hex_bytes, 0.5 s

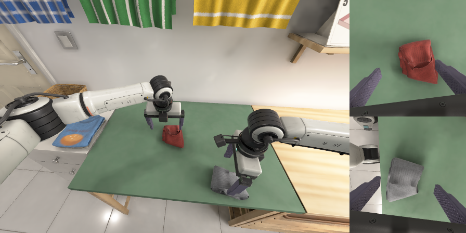R 201 476 189, 0 100 0, 20 0 98, 125. L -41 467 401, 0 97 24, 100 0 -2, 125. Base. Head 0 45. Camera 1342, 0 71 71, 100 0 0

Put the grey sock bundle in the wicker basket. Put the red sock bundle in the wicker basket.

8017778338077FD77B0008DA93E8DD7F085C82300E800800800800800
